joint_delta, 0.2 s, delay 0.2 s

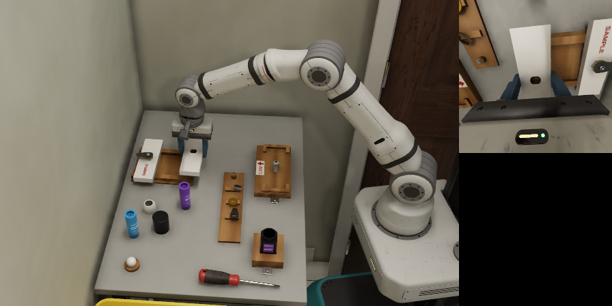R joints 25 37 83 -1 59 -101, 615 -263 72, 1 -1 -100, 97 -24 1, 56. Torso joints 382. Camera 695 1016 1262, -11 -72 -68, -99 14 0

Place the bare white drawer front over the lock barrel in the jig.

R525362709500428470490
